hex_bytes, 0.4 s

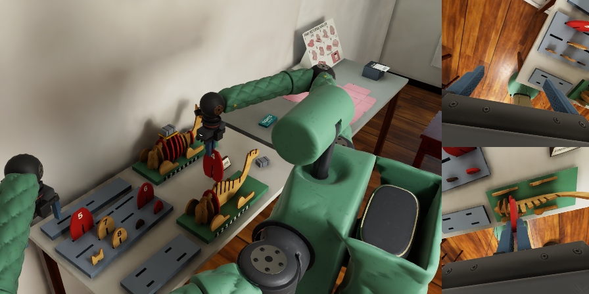R 0 976 1288, -1 100 0, 64 0 77, 7. L -463 912 823, 0 100 0, 47 0 88, 110. Base. Camera 1296, 2 59 80, 100 -4 0

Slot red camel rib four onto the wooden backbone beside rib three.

79484481F8027FD7E1FFA80F800809800800800000800800800
